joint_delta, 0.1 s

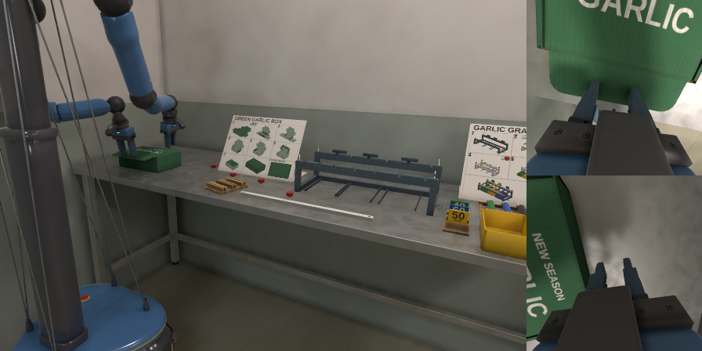R joints -22 24 64 7 -74 -71, 585 21 91, 19 21 -96, 98 2 20, 30. L joints -40 -14 111 -8 -88 40, 331 48 88, 21 1 -98, 1 -100 0, 50. Torso joints 821. Base. Camera -817 -1174 435, 87 41 -27, 43 -90 1

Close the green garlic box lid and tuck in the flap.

R488490478498537511500 L500501499500499499500 B500500500
